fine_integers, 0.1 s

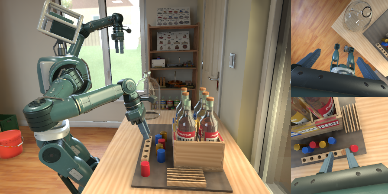R 304 -493 156, 31 -16 -94, -48 -88 -1, 37. L 388 151 460, 0 0 -100, 0 -100 0, 110. Base. Camera 30 -1167 509, 36 89 -26, 92 -38 -3
30414,-49286,15560,29217,-7524,5276,3653,38805,15110,46045,31406,3,36,11000,0,0,0

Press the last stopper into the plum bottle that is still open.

29199,-49295,10661,29222,-7519,5257,3654,38813,15139,45981,31411,7,22,11000,7,4,2
